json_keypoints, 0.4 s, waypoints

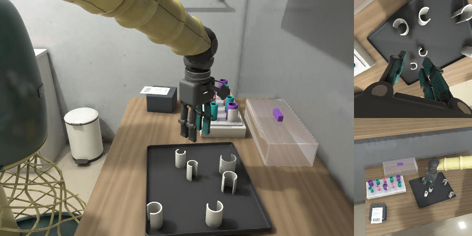R 651 -253 144, 0 1 -100, -82 -57 -1, 43. Base. Camera 488 -894 526, 15 87 -47, 99 -17 0
{"arm": {"points": [650.3, -255.0, 263.6, 676.3, -235.5, 143.9, 625.0, -271.2, 143.3]}, "base": [0.0, 0.0, 0.000]}

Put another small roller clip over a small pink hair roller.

{"arm": {"points": [637.8, -286.9, 214.8, 664.2, -270.7, 94.7, 609.9, -301.8, 94.8]}}
